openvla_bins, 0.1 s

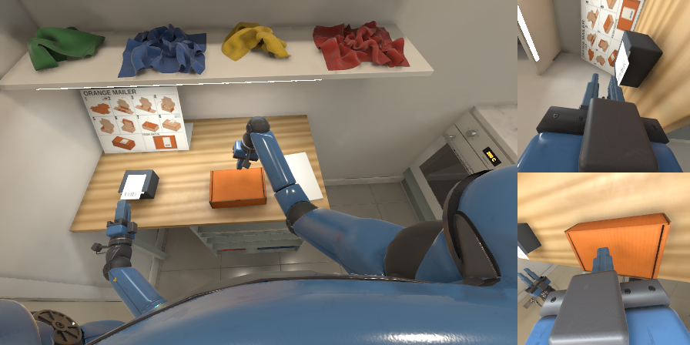R -78 -29 857, -34 52 78, 94 12 33, 0. L -503 124 786, -23 -83 51, 0 53 85, 21. Base. Camera 854, 0 -53 -85

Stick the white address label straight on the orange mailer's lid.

128 128 128 128 128 128 0 126 132 137 128 128 128 56 128 128 128
